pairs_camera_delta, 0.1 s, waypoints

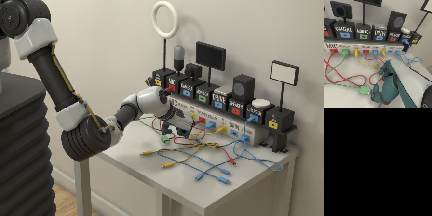R 48 84 1703, -11 67 73, 96 -11 25, 18, tips 17 23 106, 17 70 108, 6 43 74, -10 40 66, -21 39 59. Base. Camera 809, 1 -91 -41

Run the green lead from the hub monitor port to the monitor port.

position x=-31 y=+6 z=+10 rotation rx=-0.2 ry=-6.4 rz=-2.7 grip=+1 thumb thumb_x=+0 thumb_y=-1 thumb_z=+0 index index_x=+0 index_y=+0 index_z=+0 middle middle_x=+0 middle_y=+0 middle_z=-1 ring ring_x=+0 ring_y=+0 ring_z=+0 little little_x=-1 little_y=+0 little_z=-1 | base forward=+0 left=+0 turn_left=+0.0
